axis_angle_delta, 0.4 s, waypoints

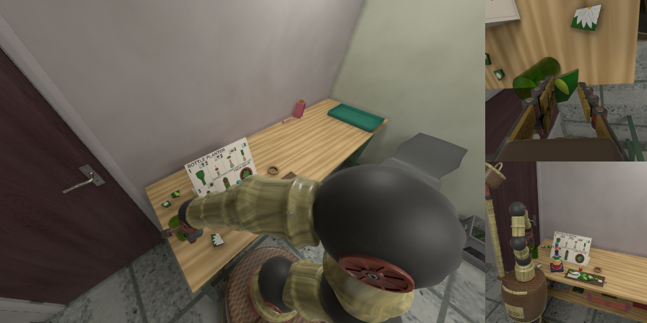R 381 134 195, 30 12 -95, -94 18 -28, 37. Base. Camera 35 139 887, 54 -46 -70, -64 -77 0

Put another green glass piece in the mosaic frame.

position: 0.3 -3.7 12.7; rotation: -0.34 -0.33 0.88 28.1; gripper: 3.3
base: 0.0 0.0 0.0
